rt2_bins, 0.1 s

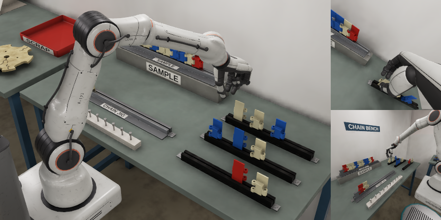R 718 -139 155, 4 0 -100, 100 -3 4, 22, tips 21 45 176, 34 88 178, 9 88 178, -14 58 94, -30 56 84. Base. Camera -471 -874 1097, 60 53 -60, 65 -76 -2

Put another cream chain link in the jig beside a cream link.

0 132 109 128 128 128 128 213 128 128 128 128 128 128 128 128 128 128 128 128 128 128 128 128 128 128
